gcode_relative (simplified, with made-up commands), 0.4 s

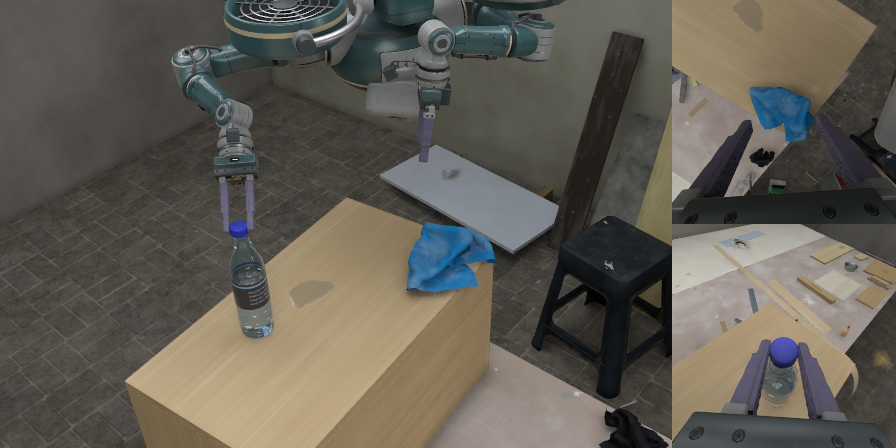R 380 -442 644, 79 -21 -57, -26 -97 0, 33. L 285 -33 663, 4 -16 -99, -95 31 -9, 80. Camera 1634 -569 1549, -78 20 -59, 30 95 -8

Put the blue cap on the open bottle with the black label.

T1 G91 G1 X-0.4 Y0.6 Z-7.5 A0.0 B0.0 C0.0 S0.9
